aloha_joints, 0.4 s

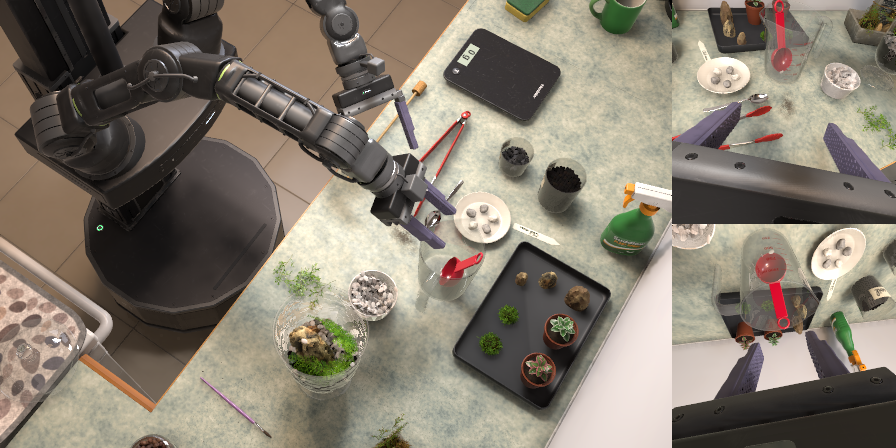R joints -48 63 -72 51 53 52 -19, 781 2 1134, 67 19 -72, -25 97 3, 56. L joints -13 8 -10 122 51 10 98, 598 116 1039, 68 -39 -62, -50 -86 0, 108. Torso joints 537. Camera 959 -575 2375, -24 35 -91, 83 56 -1
[-0.232, 0.131, -0.181, 2.125, 0.892, 0.181, 1.704, 0.98, -0.845, 1.104, -1.264, 0.884, 0.931, 0.913, -0.336, 0.51, 0.537]

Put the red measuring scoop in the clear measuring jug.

[-0.227, 0.134, -0.177, 2.125, 0.903, 0.180, 1.692, 0.98, -1.081, 0.968, -1.362, 1.199, 0.903, 0.884, -0.428, 0.65, 0.538]
